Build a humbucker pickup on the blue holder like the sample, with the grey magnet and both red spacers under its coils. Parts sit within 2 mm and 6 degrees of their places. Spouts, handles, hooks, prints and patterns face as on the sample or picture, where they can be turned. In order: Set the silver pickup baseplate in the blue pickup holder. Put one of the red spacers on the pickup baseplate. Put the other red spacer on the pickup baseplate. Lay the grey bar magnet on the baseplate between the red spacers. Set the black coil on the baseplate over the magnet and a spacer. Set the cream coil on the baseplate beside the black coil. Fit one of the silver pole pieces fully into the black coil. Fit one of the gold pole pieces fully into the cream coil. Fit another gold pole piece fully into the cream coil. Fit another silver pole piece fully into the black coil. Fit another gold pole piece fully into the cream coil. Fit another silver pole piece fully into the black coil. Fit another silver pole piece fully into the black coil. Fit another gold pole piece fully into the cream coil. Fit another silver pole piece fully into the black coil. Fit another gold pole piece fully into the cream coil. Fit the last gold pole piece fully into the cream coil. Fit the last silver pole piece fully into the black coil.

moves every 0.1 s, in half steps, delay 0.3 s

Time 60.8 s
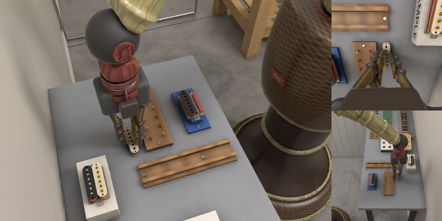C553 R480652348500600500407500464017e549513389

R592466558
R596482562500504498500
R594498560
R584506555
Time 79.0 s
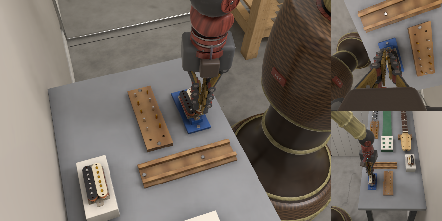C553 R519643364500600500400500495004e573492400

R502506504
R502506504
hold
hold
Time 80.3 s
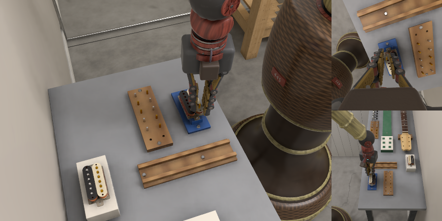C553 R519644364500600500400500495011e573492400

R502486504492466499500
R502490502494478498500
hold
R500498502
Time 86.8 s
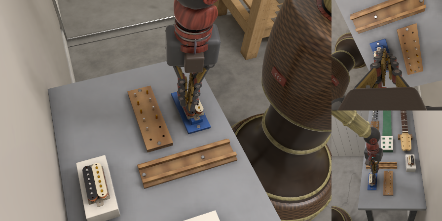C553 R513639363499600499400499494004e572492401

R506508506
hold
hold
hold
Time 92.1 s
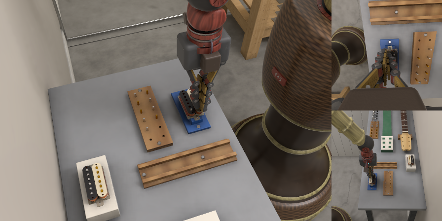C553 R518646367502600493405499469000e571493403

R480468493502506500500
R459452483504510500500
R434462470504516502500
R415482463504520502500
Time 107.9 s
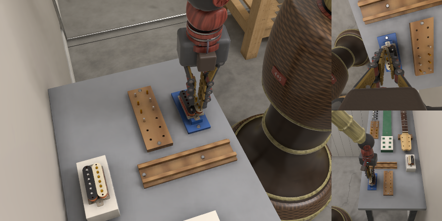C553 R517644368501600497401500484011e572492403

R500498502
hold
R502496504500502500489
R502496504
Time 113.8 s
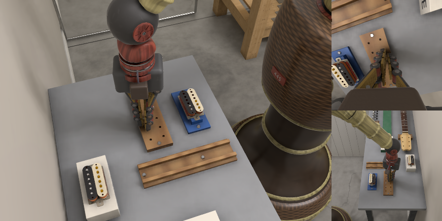C553 R487653359500600500400500494004e551508394

R502488502
R502474502
R504454504
R514440507
R543438515
R572450523
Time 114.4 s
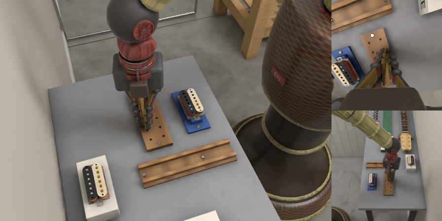C553 R487651359500600500400500494003e552506395

R588472528500500500500
R586492526
R572506521
R553512519
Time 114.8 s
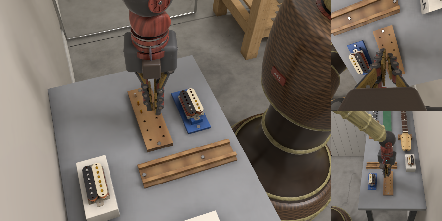C553 R495640362499600500400499495003e562497399

R531516512
R516514507
hold
R504500504
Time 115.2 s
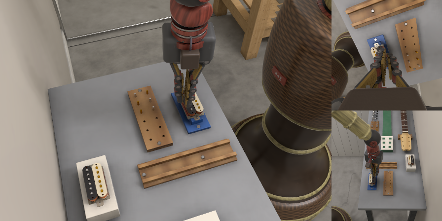C553 R511640366499600500400499495003e571492402

hold
hold
hold
R500500502
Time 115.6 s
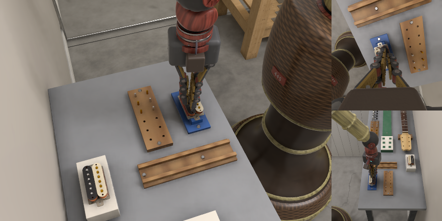C553 R513642367500600500400500494003e571493402

R500502502
R502504502
R502502502
R502502502
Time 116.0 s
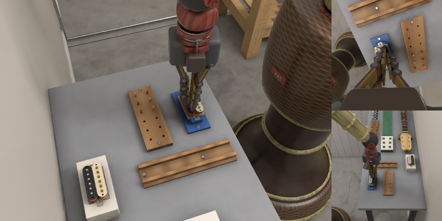C553 R513643367500600500400500494003e570493402

R500502504
R500504504
R502506504
R502506502
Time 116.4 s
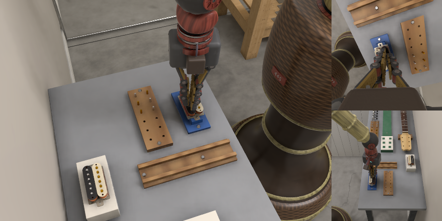C553 R513644367500600500400500494003e570493401

R502506502
hold
R502504504
hold
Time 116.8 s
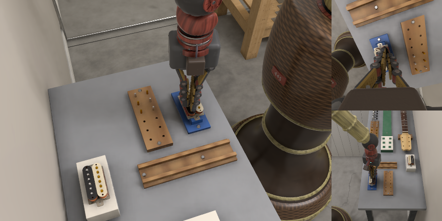C553 R513645367500600500400500494003e569494401

hold
R502500504500500500510
R502496502500500500505
hold
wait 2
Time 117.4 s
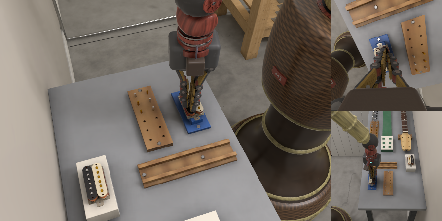C553 R513645367500600500400500494003e569494401

R502496504498498500500
R502492504496486500500
R502486504492472499500
R502482506490466499500
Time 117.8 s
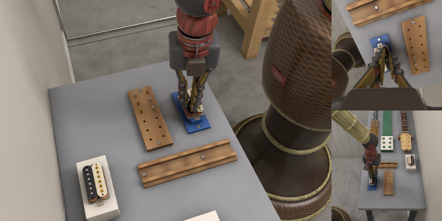C553 R513645367500600500400500494011e569494401

R500482506490468499500
R502488504494478498500
hold
hold
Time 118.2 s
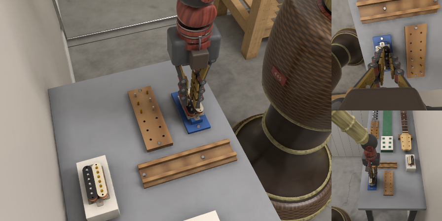C553 R513643368501600495403499475011e570492403

R500498502
R500498504500500500489
R500496504
hold
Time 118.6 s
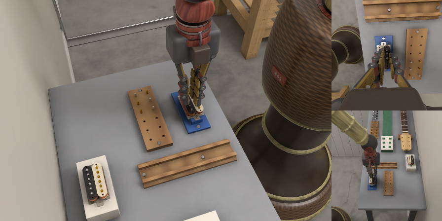C553 R513642367502600493405500469011e571492404

hold
hold
hold
hold
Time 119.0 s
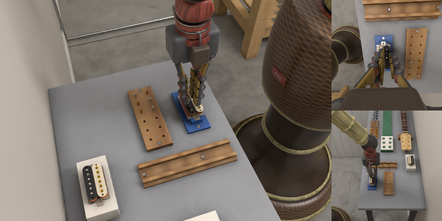C553 R513642368502600493405500469011e571492404

hold
hold
hold
hold
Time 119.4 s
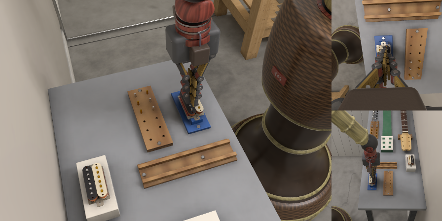C553 R513642368502600493405500469000e571492404

R502500502
R502504502
R502510504
R502514504
R504518504
R506524504
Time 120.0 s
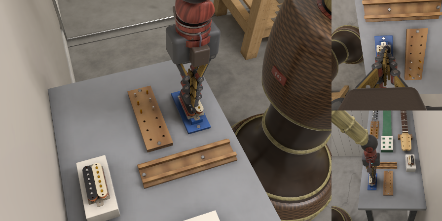C553 R513643367502600493405500469000e570492404

R504522504
R504518506
hold
hold
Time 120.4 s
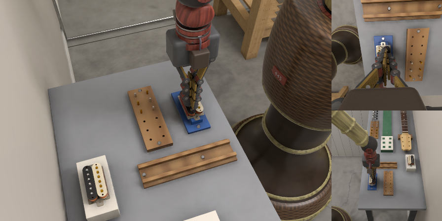C553 R513645368502600493405499469000e569494403

R504500504500500498510
R498486504500502498507
R478468503502508500500
R454454503504516502500
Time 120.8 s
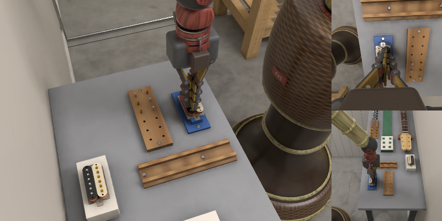C553 R513646368501600493405499469000e568494403

R430468503506522502500
R416496505506526502500
R426528505506524502500
R452548503506520502500
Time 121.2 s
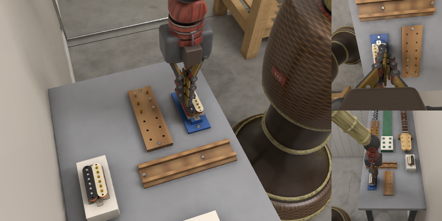C553 R508641368501600494403500474000e569493404

R480550503504514502500
R496542502502508502500
R504528504
R502518502
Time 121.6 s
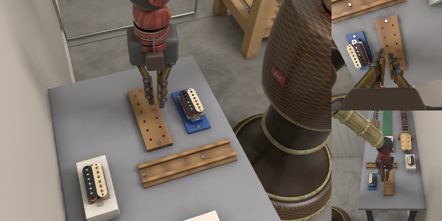C553 R493645368501600499400501491012e558500401

R500506502
hold
hold
R502496502500500500487
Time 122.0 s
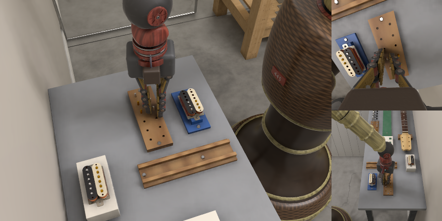C553 R493652368500600500400500495013e555504399

hold
R500498502
hold
hold
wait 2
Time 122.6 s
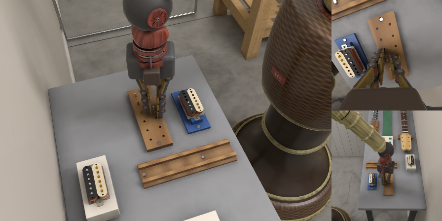C553 R493653368500600500400500494013e554504399

hold
hold
hold
hold
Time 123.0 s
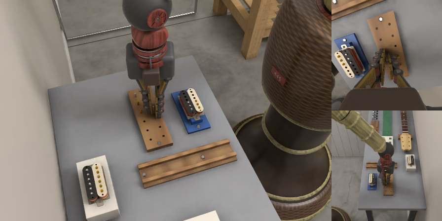C553 R493653368500600500400500495005e554504399

hold
hold
hold
R502488504
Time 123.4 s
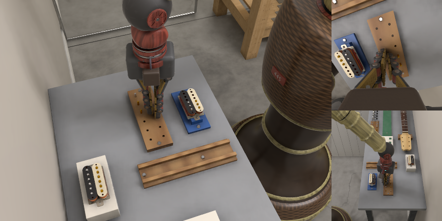C553 R493653368500600500400500494004e554504399

R502478504
R502460504
R508448503
R528442504
R550446505
R567466506
